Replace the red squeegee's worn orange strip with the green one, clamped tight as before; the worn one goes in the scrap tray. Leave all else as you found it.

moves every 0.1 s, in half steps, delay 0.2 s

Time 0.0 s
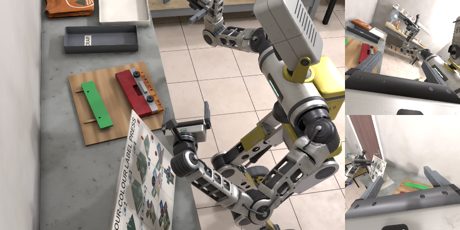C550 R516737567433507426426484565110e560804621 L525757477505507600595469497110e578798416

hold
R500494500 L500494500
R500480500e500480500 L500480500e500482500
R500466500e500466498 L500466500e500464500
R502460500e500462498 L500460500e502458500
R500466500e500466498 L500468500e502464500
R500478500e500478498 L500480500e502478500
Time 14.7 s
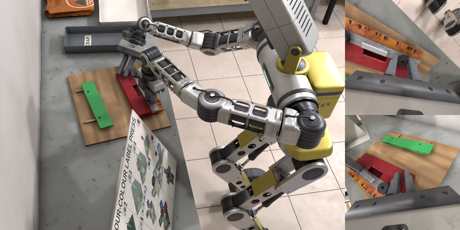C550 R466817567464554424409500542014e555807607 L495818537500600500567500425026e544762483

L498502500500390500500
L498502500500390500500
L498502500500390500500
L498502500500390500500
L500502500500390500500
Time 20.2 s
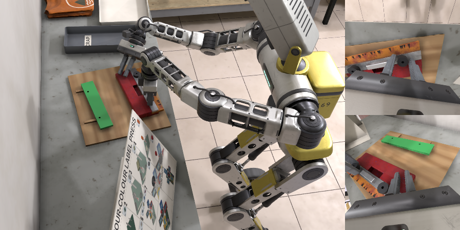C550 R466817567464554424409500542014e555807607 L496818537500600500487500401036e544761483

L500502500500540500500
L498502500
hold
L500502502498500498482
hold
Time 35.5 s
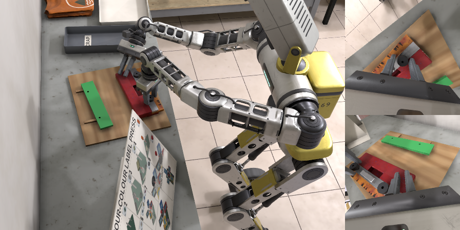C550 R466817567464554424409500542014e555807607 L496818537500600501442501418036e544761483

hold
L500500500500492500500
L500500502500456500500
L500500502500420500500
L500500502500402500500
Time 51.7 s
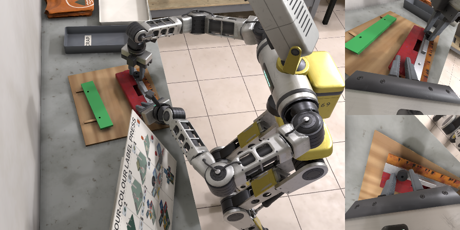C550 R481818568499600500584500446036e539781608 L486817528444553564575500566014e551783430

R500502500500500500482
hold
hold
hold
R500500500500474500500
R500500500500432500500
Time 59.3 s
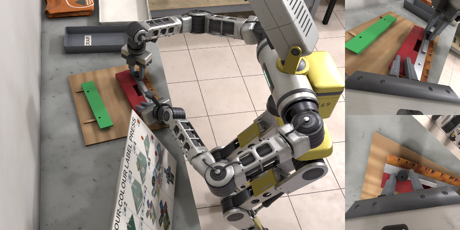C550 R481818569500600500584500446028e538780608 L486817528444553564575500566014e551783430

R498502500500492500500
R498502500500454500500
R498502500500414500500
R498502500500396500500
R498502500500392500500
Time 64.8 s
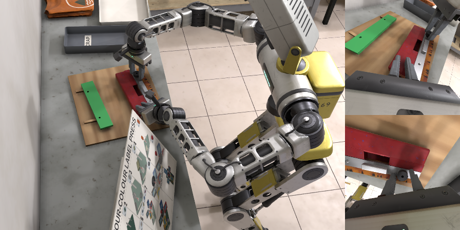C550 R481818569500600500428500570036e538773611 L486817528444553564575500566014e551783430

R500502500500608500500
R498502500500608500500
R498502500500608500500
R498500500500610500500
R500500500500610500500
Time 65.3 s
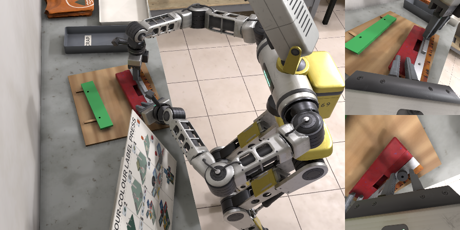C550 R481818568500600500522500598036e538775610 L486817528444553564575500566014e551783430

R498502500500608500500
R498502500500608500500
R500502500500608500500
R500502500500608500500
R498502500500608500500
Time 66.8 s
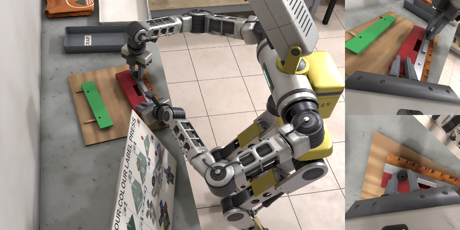C550 R481818568499600500584500446027e539780609 L486817528444553564575500566014e551783430

R500502500500414500500
R500502500500396500500
R500502500500392498500
R498502500500390500500
R498502500500392500500
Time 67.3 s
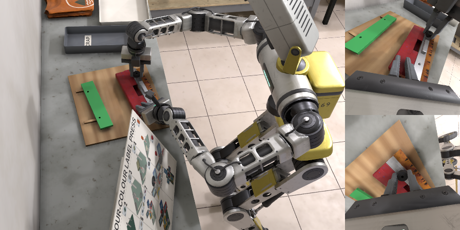C550 R481818568500600500600500507027e538779609 L486817528444553564575500566014e551783430

R498502500502392500500
R498502500500392500500
R498502500500392500500
R498502500500390500500
R498502500500390500500
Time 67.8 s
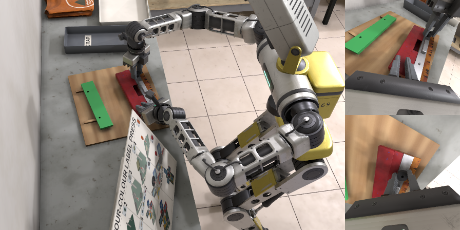C550 R481818568500600500547500588027e538776610 L486817528444553564575500566014e551783430

R498502500500392500500
R498502500500392500500
R498502500500392500500
R498502500500392500500
R498502500500392500500
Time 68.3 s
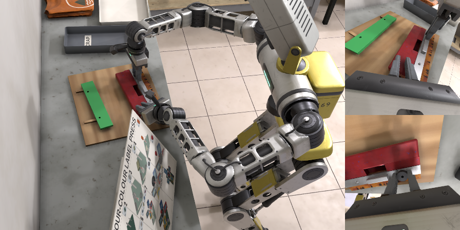C550 R481818569500600500449500586027e538774611 L486817528444553564575500566014e551783430

R498502500500390500500
R498502500500390500500
R498502500500392500500
R498502500500392500500
R498502500500392500500
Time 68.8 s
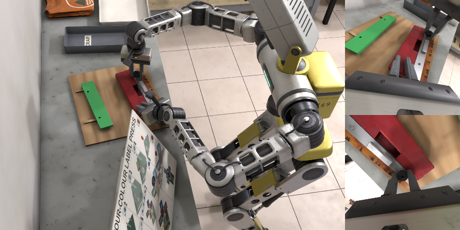C550 R481818569500600500400500501027e538772611 L486817528444553564575500566014e551783430

R498502500500392500500
R500502500500390500500
R500502500500390500500
R500502500500392500500
R500502500500392500500
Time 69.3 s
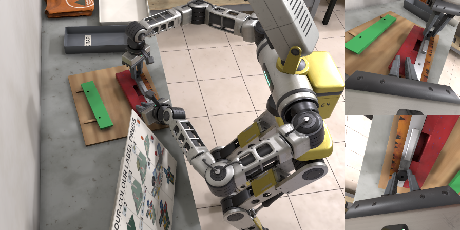C550 R481818569500600500447500415027e538770612 L486817528444553564575500566014e551783430

R500502500500392500500
R500502500500398500500
R500502500500436500500
hold
hold
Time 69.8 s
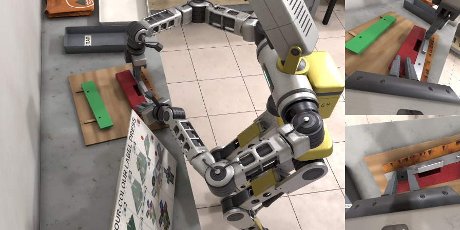C550 R481817568499600500539501408027e538769612 L486817528444553564575500566014e551783430

hold
R500502500500500500510
hold
hold
hold
R498500500498524500500
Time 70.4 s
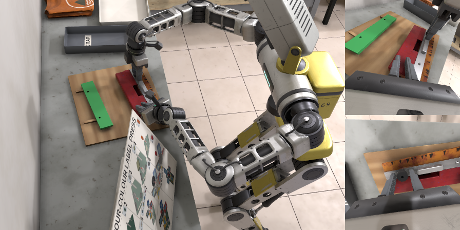C550 R481818568499600500543501410037e538769612 L486817528444553564575500566014e551783430

R498500500498568500500
R498502502500598498500
R498502500500608498500
R498502500500608500500
R500500502500608500500
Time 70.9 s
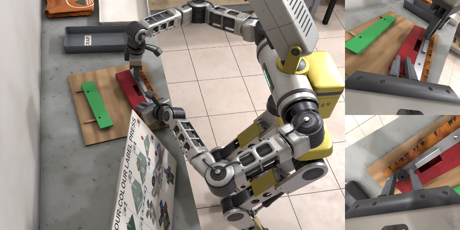C550 R481818569500600500491500400037e538769612 L486817528444553564575500566014e551783430

R500500500500608500500
R498502500500608500500
R498502500500608500500
R498502500500610500500
R498502500500610500500
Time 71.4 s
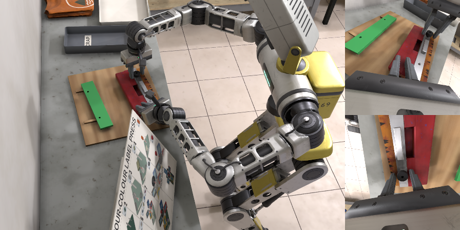C550 R481818568500600500410500456037e538771612 L486817528444553564575500566014e551783430

R500502500500608500500
R500502500500608500500
R500500500500608500500
R498500500500608500500
R498502500500608500500
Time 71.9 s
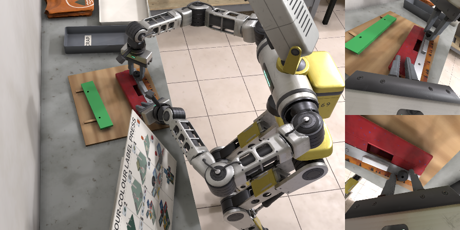C550 R481818568500600500416500554037e538773611 L486817528444553564575500566014e551783430

R498502500500608500500
R500502500500608500500
R500502500500608500500
R498500500500608500500
R498500500500608500500
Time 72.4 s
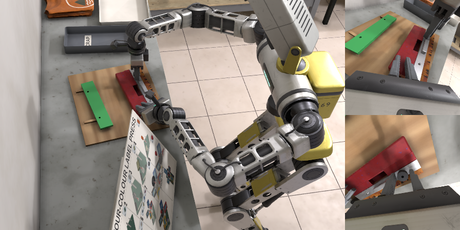C550 R481818568500600500501500600037e538774611 L486817528444553564575500566014e551783430

R498502502500610500500
R500502502500610500500
R498502500500608500500
R500502500500608500500
R500502500500608500500
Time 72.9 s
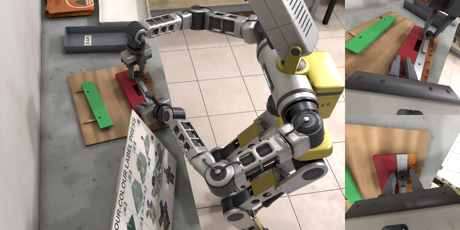C550 R481817569500600500586500551037e538777610 L486817528444553564575500566014e551783430

R498500500500608500500
R498500500498608500500
R500502500498584500500
R498502500500540500500
R498502500
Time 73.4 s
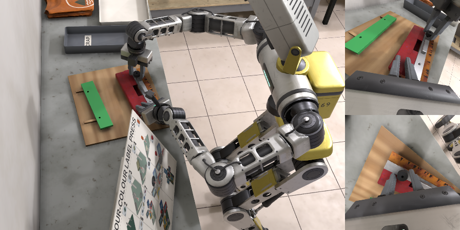C550 R481817569500600500589500455037e538779609 L486817528444553564575500566014e551783430

hold
R500502502500500500481
hold
hold
hold
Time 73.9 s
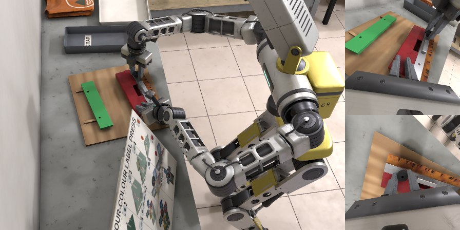C550 R481818569499600500585501447027e539780609 L486817528444553564575500566014e551783430

R498500500500476498500
R498500500500434498500
R498500500500404500500
R498500500500394500500
R498500500500392500500
R498500500500392500500
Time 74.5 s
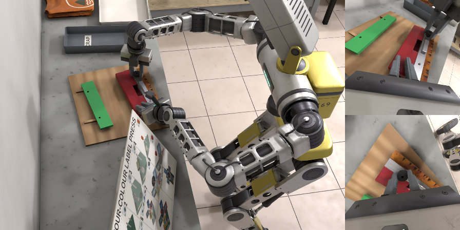C550 R481818569500600500599500486027e538779609 L486817528444553564575500566014e551783430

R498500500500394500500
R500500500500394500500
R500500500500392500500
R498500500500392500500
R498500500500394500500
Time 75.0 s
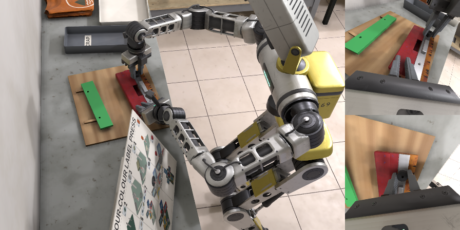C550 R481818568500600500565500576027e538776610 L486817528444553564575500566014e551783430

R498500500500394500500
R500500500500392500500
R500500500500392500500
R500500500500392500500
R498500500500394500500
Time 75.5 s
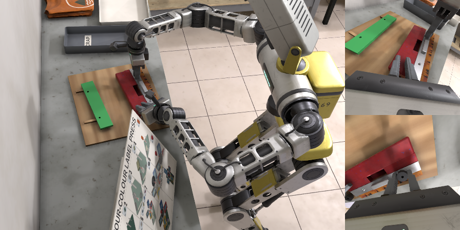C550 R481817568500600500470500595027e538774611 L486817528444553564575500566014e551783430

R498500500500394500500
R498500500500392500500
R500500500500392500500
R500500500500394500500
R498500500500394500500
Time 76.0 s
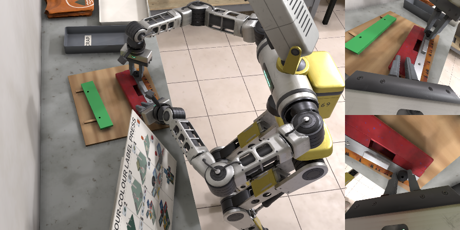C550 R481817568500600500403500525027e538772611 L486817528444553564575500566014e551783430

R498500500500392500500
R498500500500392500500
R498500500500392500500
R498500500500394500500
R500500500500394500500
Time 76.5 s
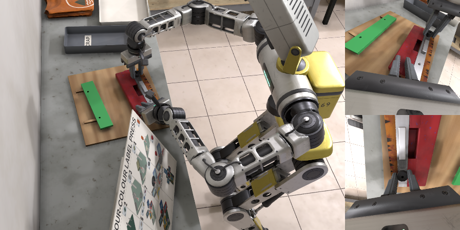C550 R481817568500600500427500432027e538770612 L486817528444553564575500566014e551783430

R500498500500416500500
R498492502500460500500
R498490502500490500500
R500490500
R500492500
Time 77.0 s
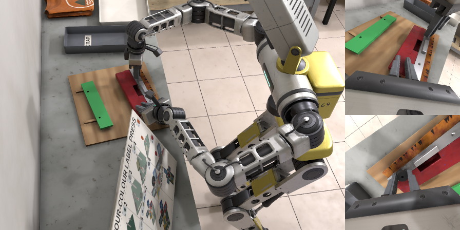C550 R481816568500600500496500400027e538769612 L486817528444553564575500566014e551783430

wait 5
R498502500
hold
R498502500
hold
hold
R489502506500508500500
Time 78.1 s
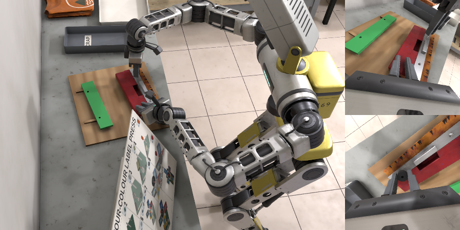C550 R481815568499600500496500400027e538768612 L486817528444553564575500566014e551783430

R479500514500520500500
R465500524500534500500
R453500532500544500500 L501516496
R446500537500548500500 L501502496
R446500539500550500500 L500486500497500495503
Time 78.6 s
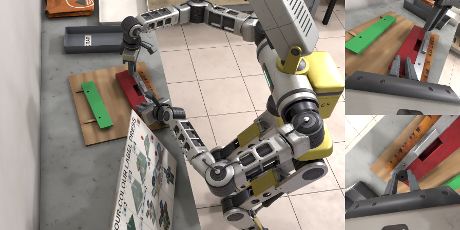C550 R475814572500600500478500402027e537768610 L486817528444553564575500566014e551783430

R448500537500550500500 L502460523496506497500
R451502534500550502500 L503444547496514499507e472446527
R463518526502550502500 L505460570496524497500
R477534516502550500500 L506484585497528495506
R490542508500542500500 L508494579496526497500
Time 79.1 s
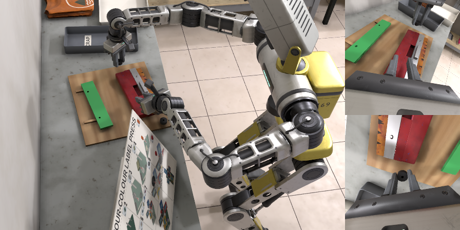C550 R461815582500600500435500424027e531766601 L486809535450556566580501560024e548776433

R497538504500532500500 L507496562496522499500
R500530500500518500500 L504498542498516500500
R500520498 L503498527500508500500
R500510500 L502500513500504500500
hold
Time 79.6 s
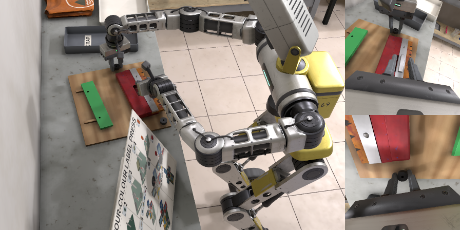C550 R459824583500600500416500446027e530769597 L488808552465559573590500543030e542771448

hold
L500500500
R500502500500498500510 L500502500500500500497
L497512504
R500502500500500500500 L497522506
L499530508
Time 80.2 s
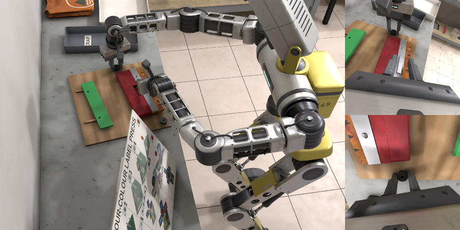C550 R459825583500600500416500446031e530769597 L488808553466559574591500542028e542771449

L497536507
L497534504
R500498500498500500500 L500524502
R502488498491502494500 L500512500
R503476496485504491500 L500504500498500500482
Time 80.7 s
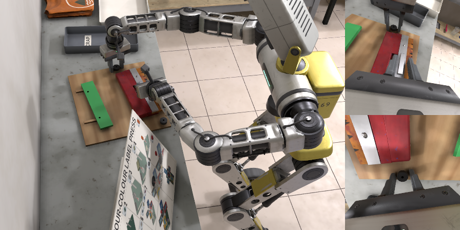C550 R459825583500600500416500446037e530769597 L487815554466559574591500542027e542776452

R503474494483504491500
R505476495483506491500
R506480499484506489500
R504480499485504491500
R503478496485504491500 L500500500500500500495
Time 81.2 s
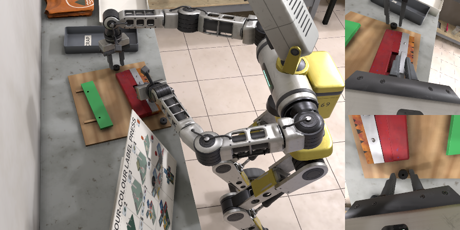C550 R460820583507599488414500449037e528766594 L487817554466559573591500542014e543776452

R511478496483504491507e482464432
R523476496478506488500e495482485
R530474502474508485500e502490511
R534474504472508485506e512508547
R539468499465510483500e518520568
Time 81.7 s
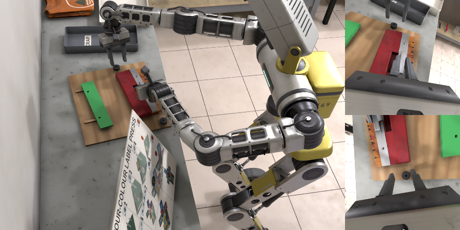C550 R463814581515594471412500453044e525760584 L487817554466559573591500542014e543776453

R550464505457512480506
R550464505457512480500 L500494500
R546466505463510483500 L500488500
R534474502472506489500 L500478500
R522484502483504493500 L500472500
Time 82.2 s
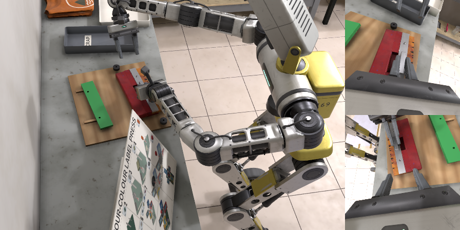C550 R474805583525575439408500462056e531765600 L487817554466559573591500542014e543776452

R510492500491502496500 L500474500
L500482500
L500490500
hold
hold
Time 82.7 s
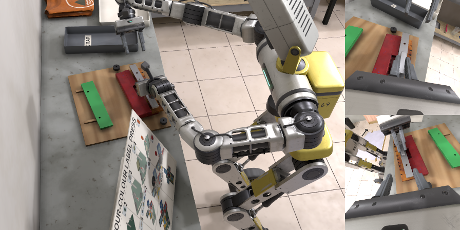C550 R479801583527563428406500465056e535769607 L487812554466559573591500542014e542773452

hold
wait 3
L512492482
L522486461
L534478437499500504500
L545474421497500504500
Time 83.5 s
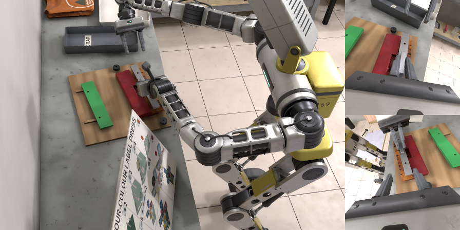C550 R479801583527563428406500465056e535769607 L489810552466559573591500542014e542773450

L551470412497500504500e528472404
L552468410497500506500
L554470410
R502500498 L552470410497502504500
R507504485 L550470410497502506500
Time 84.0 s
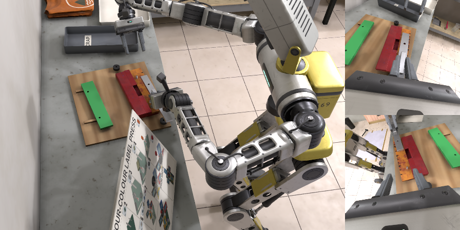C550 R479801583527563428406500465056e535769607 L502803530463559572590505542014e549767426

R512510470502498500500 L548472407497500506500e568474419
R520518447502496500500e525526527 L544474405
R528524426502496502500e525534527 L539478401
R532528416500494500500e524536515 L535482399501502496500
R532526418500494500500 L531486400502504490500
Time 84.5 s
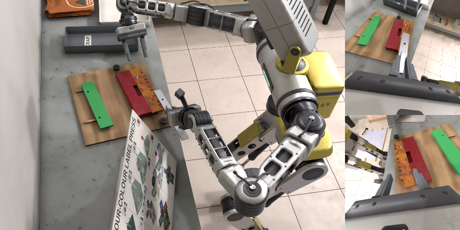C550 R483804574528565429407500463056e538774611 L515796504461559570590509542014e566762403

R527524430500496500500 L525490411502504488500
R521520445500496500500 L516492426502502490500
R513512462 L510496447501500494500
R508506477 L504498466501500496500
R506504491 L501498484
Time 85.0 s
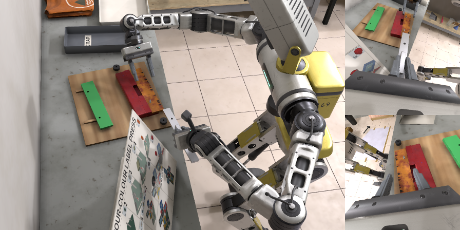C550 R490810555532565431409500459056e542782613 L522793481468561572592501540014e588761390

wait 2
L500498500
R500502500
R501512494
R504524491502498502500
R504534491
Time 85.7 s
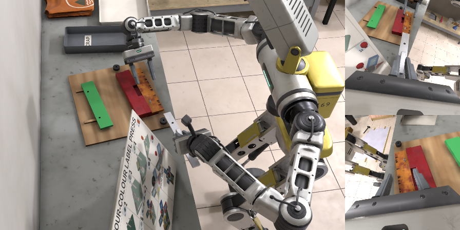C550 R491811553532565431409500459056e542783613 L522793478468562572592500540014e592761389

R503536494500500500500
R502534498
R500528500
R500516500
hold
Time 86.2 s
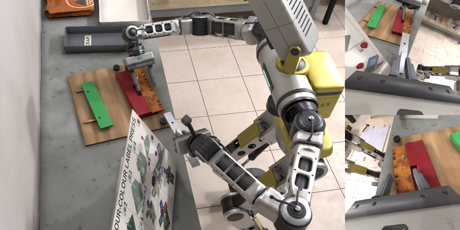C550 R492819552531565431409500458056e543786612 L522793478468562572592500540014e592761389

hold
R500500502500500500487
hold
hold
hold
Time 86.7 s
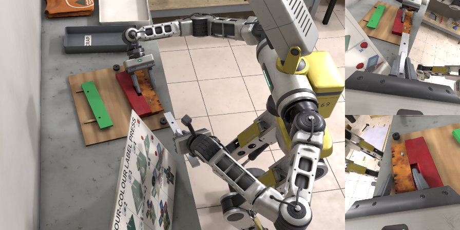C550 R492821552531565431409500458047e543787611 L522793478468562572592500540014e592761389

R500494500
R500486500
R500476500
R500470500
R500470500
R500472500
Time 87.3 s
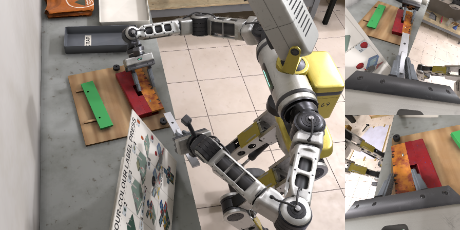C550 R492818552531565431409500458047e543786612 L522793478468562572592500540014e592761389

R500480500
hold
hold
hold
R492490509500510500500
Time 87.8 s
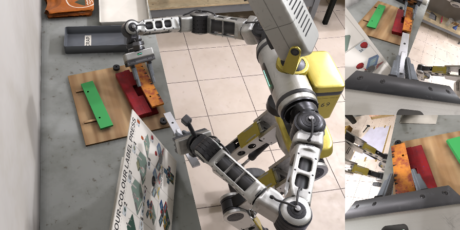C550 R491813552531565431409500458047e542784612 L522793478468562572592500540014e592761389

R482480521500522500500
R469472537500536500500
R460468549500548500500
R452472558500554500500
R450482562500556500500
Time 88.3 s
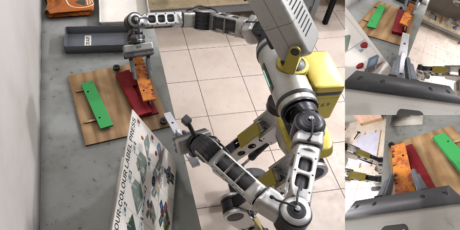C550 R486808557517566426403500478047e545782616 L522793478468562572592500540014e592761389

R447492565500556500500
R446498569500554500500
R446498571500554502500
R448500572500556502500
R448500572500556500500
